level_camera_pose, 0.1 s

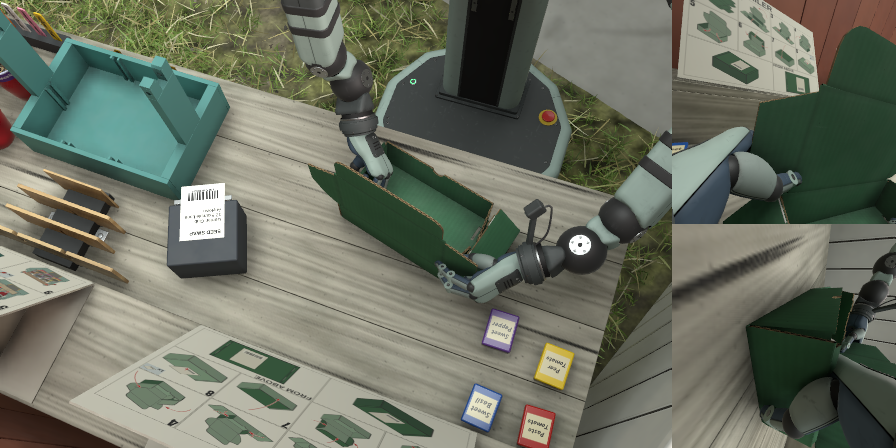R -70 1091 481, -44 73 -51, 78 4 -62, 14, tips 14 22 104, 19 50 105, 7 49 105, -10 41 53. L 63 1018 325, -79 42 45, 53 8 85, 0, tips 13 -34 104, 20 -44 105, 5 -43 104, -8 -37 47. Base. Camera 1111, -10 93 36, 99 10 0
R483773370456573449578504438014t500500500i500500500m500500500r500500500 L516755331421542545553508585000t500500500i500500500m500500500r500500500 B500500500

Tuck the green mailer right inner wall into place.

R482774370454572448578504437011t500504498r500499499 L516756331422542545553507585000t500473486i496518490m499515491
